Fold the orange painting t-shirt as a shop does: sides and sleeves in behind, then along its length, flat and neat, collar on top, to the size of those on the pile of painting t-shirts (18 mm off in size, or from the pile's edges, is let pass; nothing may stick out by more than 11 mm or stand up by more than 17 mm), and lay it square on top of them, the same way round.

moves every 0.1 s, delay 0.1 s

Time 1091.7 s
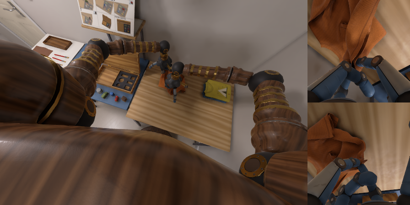C569 R541703365499600508402501481001t500491678i640500661m499512679r526500613e627599310 L527701406510599505469508405000t500503674i474500614m500483681r359500661e426604364 E518569

R506494488499491500500 L495490486499500501500
R506494489500490500500 L495491485499501501500
R506494488500490500500 L496490484
R506494487500490500500 L496490483498500501500
R507494487500489500500 L495490482e495494501
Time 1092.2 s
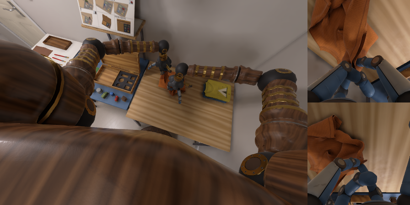C569 R545700359498600508407501463001t500491678i640500661m499512679r526500613e633594308 L525696399510599503468506405000t500503674i474500614m500483681r359500661e421602364 E518569

R507494487499489501500 L494491482498500500500
R506495487499490501500 L494491482498500500500
R506495487500490500500 L495492481498500501500
R506496487500490500500 L494493481498500501500
R505496487500490500500 L494494481
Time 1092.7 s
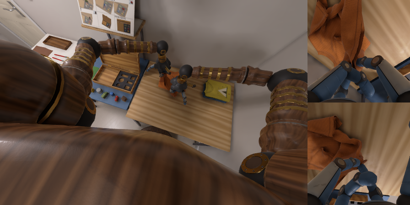C569 R548697352496600507417500445001t500491678i640500661m499512679r526500613e639589305 L522691389509600500468503405000t500503674i474500614m500483681r359500661e416601363 E518569

R505498487500490500500 L495496480498500501500
R505498488499491500500e505491498 L495498480e496499499
R505499489499492500500e504492499 L494499481
R504501488500492500500e504494498 L494500481499500500500
R504503487500492500500e505497496 L495502481498500500500
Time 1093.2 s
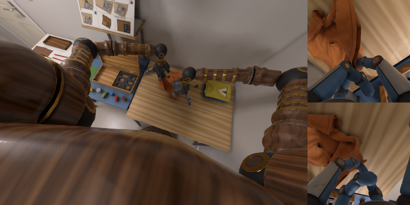C569 R551696346494600505428500431001t500492678i640500661m499512679r526500613e642585303 L518689379508600498469500405000t500503674i474500614m500484681r359500661e412601361 E518569

R505502489499493501500 L494504481498500501500
R504504489499493501500 L494505480
R504505489499493501500 L494506480499500501500
R503506489499493501500 L494506480
R504506489499493501500 L494507480498500500500
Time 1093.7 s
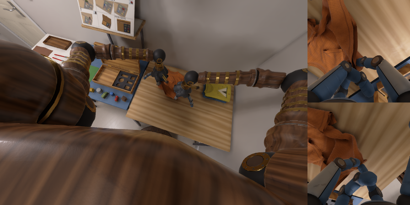C569 R553699340492600503439498421001t500492678i640500661m499512679r526500613e645584300 L515692369507600495469498405000t500503674i474500614m500484681r359500661e408604359 E518569

R504506489499494500500 L494508481e497505496
R503507490499494500500 L495508481
R502507491499494501500 L495508482499500501500
R503507491499495501500 L495508482
R503507491499495500500 L495508482
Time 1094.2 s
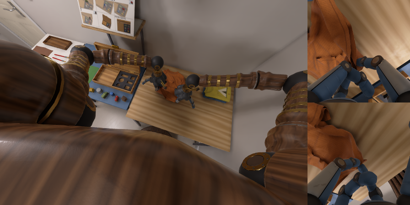C569 R555702335491600501449496414001t500492678i640500661m498512679r526500613e646584299 L512697359507600493469495405000t500503674i474500614m500484681r359500661e405607356 E518569

R501507491499495500500 L495508483499500500500
R501507492499495500500 L495508484
R502507493499495500500 L494509483e498504497
R502507493500496501500 L495510484
R501508493500496501500 L495511485
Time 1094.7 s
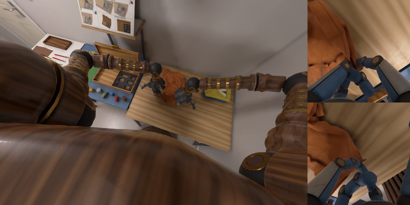C569 R556707331491600498457494410001t500492678i640500661m498512679r526500613e646585298 L509702349507599492469494405000t500503674i474500614m500484681r359500661e403610353 E518569

R501508493500495500500 L496511484499501500500
R501508494500496500500 L496512484
R501508494499497500500 L495511486499500501500
R501508494499497500500 L495511487
R500508495500497500500 L496511488
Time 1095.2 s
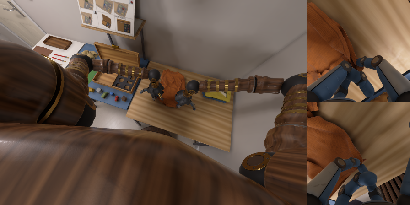C569 R557711328490599496464493407001t500492678i640500661m498512679r526500613e646587298 L507708342506599491468493405000t500503674i474500614m500484681r359500661e401614350 E518569

R500508495500498500500 L497510488
R500507494500499500500 L497509490
R501506495 L497508492
R501505495 L498507492
R500505495 L498506493
